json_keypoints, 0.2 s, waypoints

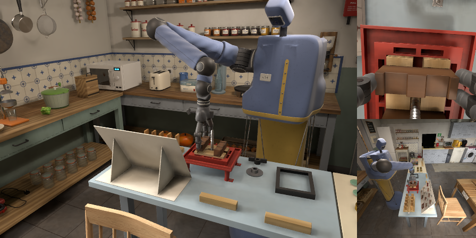R 621 -191 989, 0 0 -100, -98 -18 0, 104, tips 0 -63 177, 15 63 178, -15 63 178. Base. Camera 1665 417 1520, -76 -55 -33, -58 81 -3
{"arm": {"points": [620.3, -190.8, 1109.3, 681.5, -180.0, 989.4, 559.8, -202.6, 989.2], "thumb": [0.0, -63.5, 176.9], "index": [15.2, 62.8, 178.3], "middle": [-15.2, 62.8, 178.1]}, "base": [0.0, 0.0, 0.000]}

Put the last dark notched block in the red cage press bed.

{"arm": {"points": [616.9, -189.8, 1101.0, 671.9, -179.4, 981.7, 564.8, -199.3, 980.3], "thumb": [0.0, -37.9, 175.8], "index": [15.2, 43.2, 178.4], "middle": [-15.2, 42.2, 178.1]}}
